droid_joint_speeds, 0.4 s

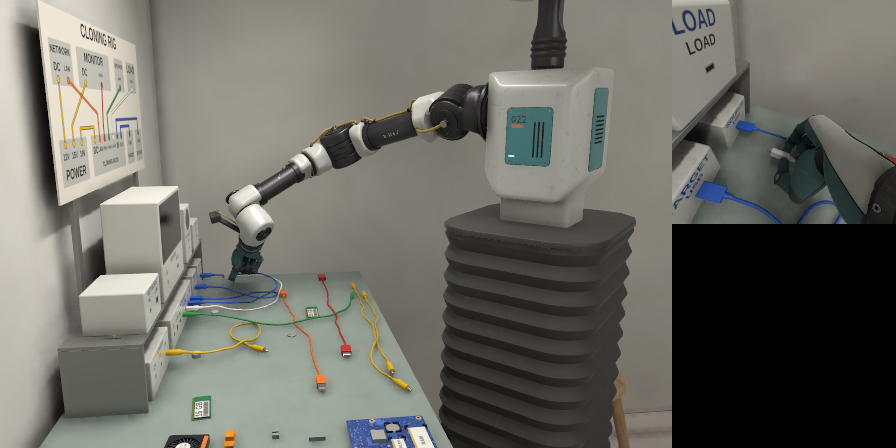R joints -22 76 71 -139 73 -34, 222 -716 25, 24 -30 -93, -79 -61 -1, 0, tips 17 36 105, 19 56 107, 7 45 64, -10 43 57, -22 41 52. Torso joints 373. Base. Camera 1101 370 470, -75 -62 -21, -64 77 0

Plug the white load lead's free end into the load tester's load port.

[0.12, -0.05, -0.29, 0.19, 0.24, 0.21, 1.00, 0.000, 0.000, 0.000, 0.000, 0.000, 0.000, 0.000, 0.000, 0.000, 0.000, 0.000, 0.000, 0.000, 0.000, 0.000, 0.000, 0.000, 0.000, 0.000]
